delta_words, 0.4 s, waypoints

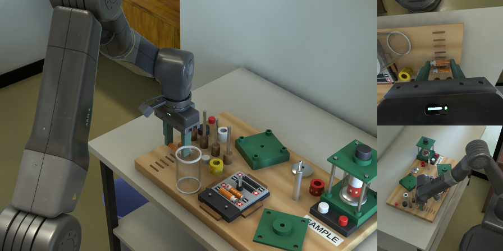R -29 882 1112, 0 100 0, -68 0 73, 50. Base. Camera 946, 0 59 80, 100 0 0

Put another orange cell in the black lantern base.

R right 100 up 53 near 79 cw 1 close 6 B500500500
